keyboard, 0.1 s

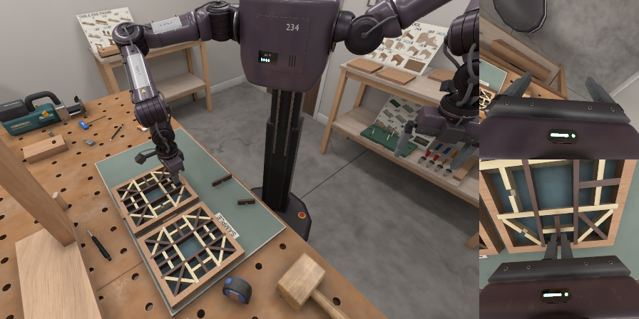R -246 655 607, -1 100 0, -62 -1 79, 7. L 442 411 441, 0 100 0, 92 0 -38, 110. Base. Camera 702, -1 68 73, 100 2 0

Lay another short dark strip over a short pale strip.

R> d1 f3 x7
